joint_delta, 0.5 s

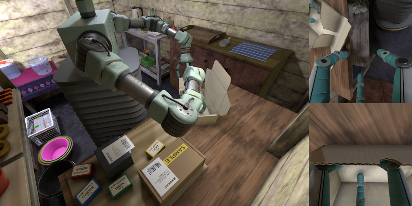R joints 64 44 -82 112 93 -103 45, 462 -214 838, 13 -3 -99, 58 81 5, 49, tips 0 -35 145, 25 14 144, -29 17 146. L joints 75 37 -92 91 116 -68 32, 510 90 873, -3 -48 -88, -82 51 -25, 80, tips 0 54 148, 37 -21 147, -42 -24 148. Torso joints 396. Base. Camera 203 -729 1435, 6 73 -68, 99 -15 -6

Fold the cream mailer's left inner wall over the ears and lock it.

R483503506497475521486505t500501501i505504502m500501501 L582417463525491455653524t500504499i519488499m492495499 B500500500
